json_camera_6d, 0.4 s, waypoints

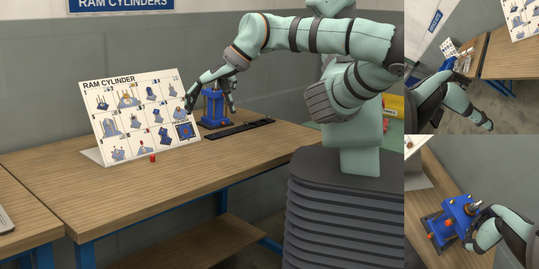R 107 -187 1816, -1 95 33, -79 -21 57, 5, tips 15 27 90, 15 52 92, 5 37 62. L 21 -58 977, -1 94 33, 100 1 1, 81, tips 13 10 103, 18 -89 104, 3 -90 105. Base. Camera 576, 1 -94 -33
{"right": {"position": [0.107, -0.187, 1.816], "rotation": [-0.610, 0.254, -0.750, -0.792, -0.206, 0.575], "gripper": 0.005, "thumb": [0.015, 0.027, 0.090], "index": [0.015, 0.052, 0.092], "middle": [0.005, 0.037, 0.062]}, "left": {"position": [0.021, -0.058, 0.977], "rotation": [-0.002, -0.328, 0.945, 1.000, 0.012, 0.007], "gripper": 0.081, "thumb": [0.013, 0.010, 0.103], "index": [0.018, -0.089, 0.104], "middle": [0.003, -0.090, 0.105]}, "base": [0.000, 0.000, 0.000]}

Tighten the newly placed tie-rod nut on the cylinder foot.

{"right": {"position": [0.108, -0.187, 1.815], "rotation": [-0.990, 0.035, -0.136, -0.140, -0.323, 0.936], "gripper": 0.000, "thumb": [0.016, 0.038, 0.083], "index": [0.018, 0.038, 0.084], "middle": [0.005, 0.037, 0.059]}, "left": {"position": [0.020, -0.057, 0.977], "rotation": [-0.002, -0.329, 0.944, 1.000, 0.011, 0.006], "gripper": 0.081, "thumb": [0.013, 0.010, 0.103], "index": [0.018, -0.089, 0.104], "middle": [0.003, -0.090, 0.105]}, "base": [0.000, 0.000, 0.000]}
